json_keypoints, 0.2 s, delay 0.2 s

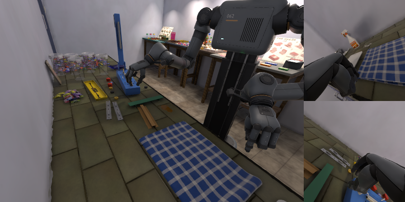R 577 -329 94, 22 -10 -97, 89 -39 24, 26, tips 17 25 124, 25 68 125, 6 68 124, -13 40 67. L 599 253 71, 31 15 -94, -85 -40 -34, 0, tips 24 -44 81, 24 -47 124, 6 -44 75, -13 -41 67. Base. Camera 1031 228 395, -64 -59 -50, -69 72 4
{"right": {"points": [551.1, -316.2, 210.2, 556.5, -319.8, 88.1, 597.4, -337.5, 99.1], "thumb": [17.0, 25.5, 123.7], "index": [25.4, 68.0, 124.7], "middle": [5.6, 67.9, 124.3], "ring": [-13.1, 40.4, 66.7]}, "left": {"points": [562.7, 234.5, 184.3, 590.8, 248.7, 68.1, 607.8, 256.7, 74.9], "thumb": [23.7, -43.6, 80.8], "index": [23.5, -47.4, 123.9], "middle": [5.6, -44.1, 74.8], "ring": [-13.1, -40.7, 66.7]}, "base": [0.0, 0.0, 0.000]}

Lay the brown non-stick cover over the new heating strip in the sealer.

{"right": {"points": [619.1, -224.1, 179.4, 607.4, -217.9, 58.0, 649.1, -236.7, 61.7], "thumb": [17.1, 25.6, 123.1], "index": [25.0, 68.2, 124.7], "middle": [5.6, 68.0, 124.3], "ring": [-13.3, 40.3, 65.9]}, "left": {"points": [562.6, 234.9, 184.3, 590.7, 249.0, 68.0, 607.7, 256.9, 74.8], "thumb": [23.7, -44.0, 80.9], "index": [23.3, -46.8, 123.9], "middle": [5.6, -43.9, 75.4], "ring": [-13.5, -40.7, 66.6]}}
